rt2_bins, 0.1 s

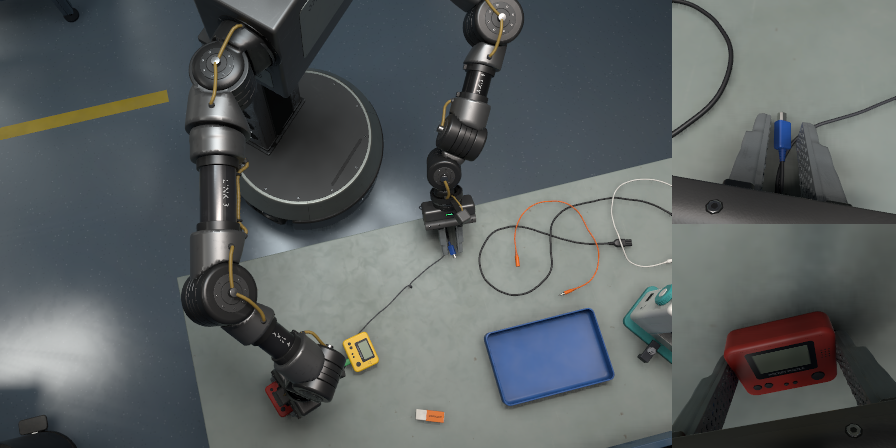R 431 -689 18, -15 -31 -94, 89 -45 1, 74. L 582 -219 19, 51 -49 -71, -77 -63 -11, 22. Camera 495 -575 1436, -12 18 -98, 86 52 0

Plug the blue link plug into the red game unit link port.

0 128 128 128 128 128 128 106 127 127 129 133 122 135 204
